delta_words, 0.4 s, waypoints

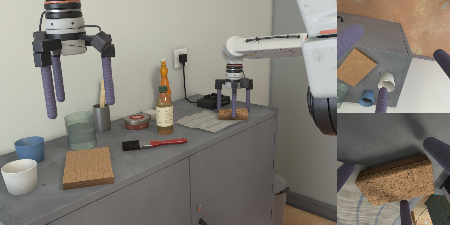R 240 422 1396, -2 100 -7, 93 4 36, 114. L -186 171 667, 0 100 0, -36 0 -93, 116. Camera 447, -1 29 96, 100 5 0

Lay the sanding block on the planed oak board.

R left 1 near 1 tipaway 0 close 19 L left 7 near 17 ccw 1
